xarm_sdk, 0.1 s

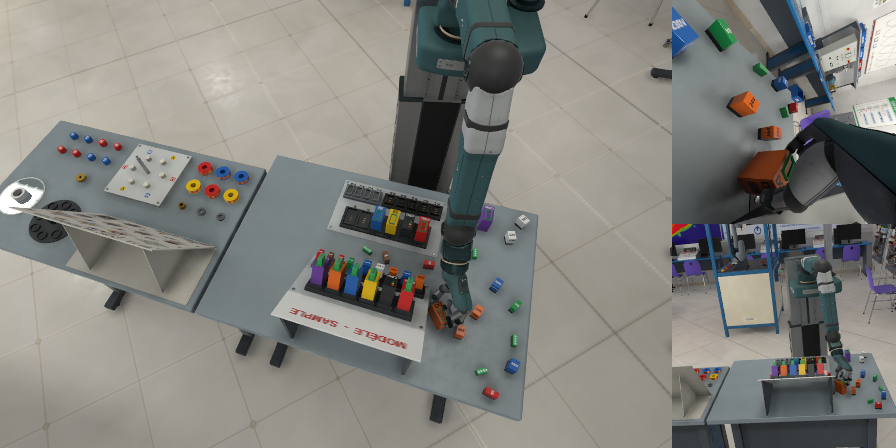R 681 2 52, 23 -37 -90, 86 52 0, 33, tips 15 13 124, 14 78 125, 7 44 67. Base. Camera 1026 -186 1044, -51 -10 -86, -11 99 -5
arm.set_servo_cartesian([681.5, 1.8, 52.3, 179.8, 26.1, 121.1])
arm.set_gripper_position(292)
arm.move_thumb(14.9, 13.1, 124.1)
arm.move_index(14.3, 78.1, 125.0)
arm.move_middle(6.6, 44.0, 67.0)
base.move(0.0, 0.0, 0.0)

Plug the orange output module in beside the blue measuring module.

arm.set_servo_cartesian([681.6, 1.7, 50.0, 179.8, 26.5, 121.6])
arm.set_gripper_position(159)
arm.move_thumb(15.1, 18.4, 123.8)
arm.move_index(15.3, 73.1, 124.5)
arm.move_middle(6.6, 44.0, 66.9)
